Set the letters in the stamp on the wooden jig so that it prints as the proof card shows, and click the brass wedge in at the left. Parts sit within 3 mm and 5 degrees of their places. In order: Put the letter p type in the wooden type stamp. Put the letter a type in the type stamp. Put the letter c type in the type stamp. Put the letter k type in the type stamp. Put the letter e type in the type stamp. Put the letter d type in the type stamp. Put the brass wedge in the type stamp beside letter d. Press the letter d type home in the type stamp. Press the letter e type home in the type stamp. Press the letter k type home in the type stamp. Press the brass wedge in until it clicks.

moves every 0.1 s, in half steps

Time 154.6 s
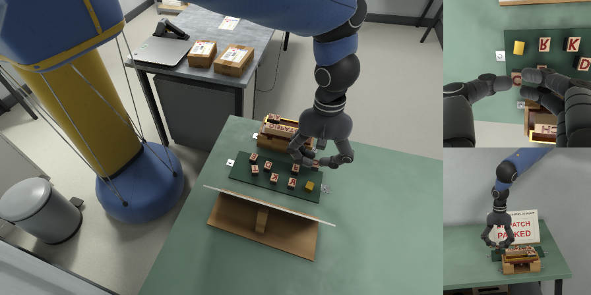C550 R551624343512599491412515545011t500482659i515515660m485515660e442494330

R486434529482546455500e454470445
R488444535490556455500e465502454
R487462538502566458500e480520470
R487480538514574464500e493534483
R487494540525578471500e500542492
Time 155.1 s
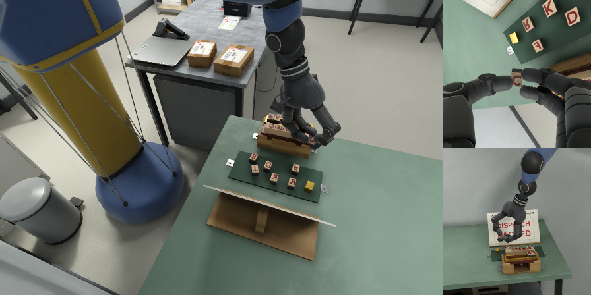C550 R549612350536589473453543577011t500482659i515515660m485515660e434492320

R486500542532578473500e502546493
R486500542533580473500e503546495
R486498542532580475500
R486500542532580475500
R486498542532578475500
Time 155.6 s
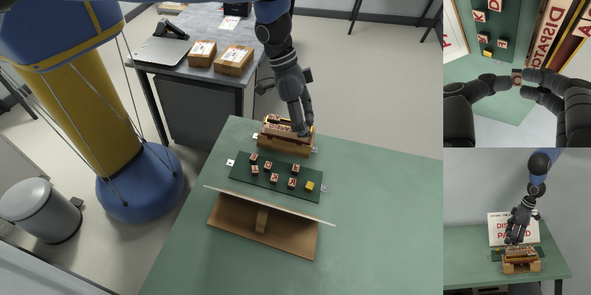C550 R545611361537588472535515593011t500482659i515515660m485515660e434503319

R485500540532578475500e506542505
R485498540532578475500e509536508
R486498542532580475500e512536511
R488496541533580479500e516512518
R489498539534578487500
